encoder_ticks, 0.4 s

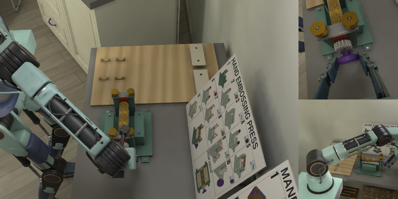R joints 59 70 25 49 -3 86 -135, 467 -372 65, 0 50 -87, 100 0 0, 56. Torso joints 418. Base. Camera 575 -966 1046, -1 65 -76, 100 -2 -3
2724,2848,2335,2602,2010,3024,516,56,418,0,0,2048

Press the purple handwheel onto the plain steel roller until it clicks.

2725,2850,2335,2597,2009,3028,515,72,418,0,0,2048
